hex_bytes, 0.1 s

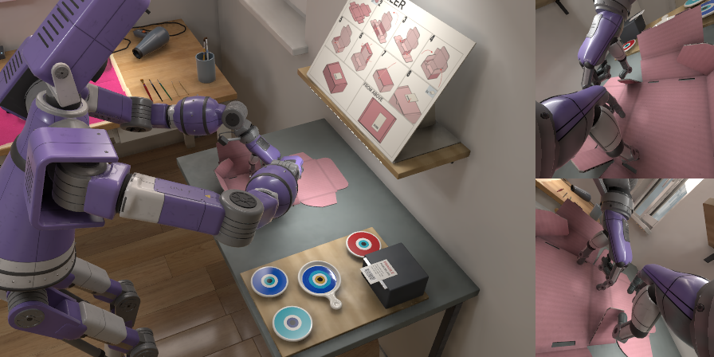R 68 1043 1153, 19 95 23, 9 -25 96, 26, tips 17 20 106, 16 78 110, 6 44 74, -10 40 66. L -9 1074 1210, 1 100 0, -90 1 43, 43, tips 14 -4 124, 15 -80 125, 6 -43 74, -10 -40 65. Base. Camera 1891, 0 66 75, 100 0 0

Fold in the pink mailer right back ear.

81782982076980D824CB77F27D68047F082A80D8008008008008008008008008008008008008C2800800800800800800800800800800800800800800800
